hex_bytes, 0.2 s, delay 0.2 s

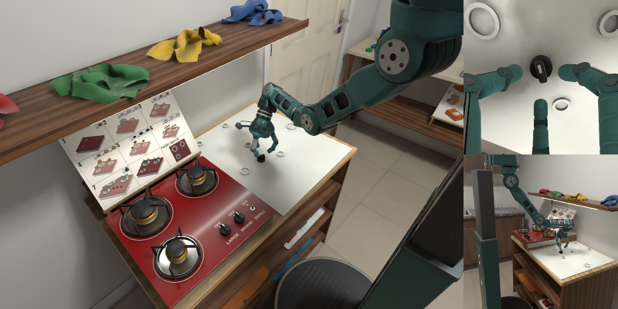R 79 766 869, -1 100 1, 60 0 80, 48, tips 0 -32 153, 28 16 152, -28 16 152. Base. Camera 834, -4 67 74, 100 6 0

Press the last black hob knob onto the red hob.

8028098E98017E482AAEC80080080080080080080E7F87FD800800800
